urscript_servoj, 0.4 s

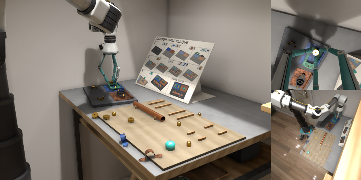R joints 61 0 -80 63 59 -85 94, 617 90 50, 1 0 -100, 84 -54 1, 31, tips 0 -22 199, 19 11 199, -19 10 200. Torso joints 479. Base. Camera -274 -927 406, 69 66 -29, 69 -73 -1
servoj([1.0664, 0.0077, -1.3891, 1.1048, 1.0316, -1.4890, 1.6389])
rq_move(210)
set_thumb([0.000, -0.022, 0.199])
set_index([0.019, 0.011, 0.199])
set_middle([-0.019, 0.010, 0.200])
set_torso([0.479])
set_base([0.000, 0.000, 0.0000])

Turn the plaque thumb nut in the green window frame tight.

servoj([1.1420, 0.0223, -1.5200, 1.1099, 1.1596, -1.4168, 0.5800])
set_index([0.018, 0.011, 0.199])
set_middle([-0.020, 0.010, 0.200])
set_base([0.000, 0.000, -0.0001])
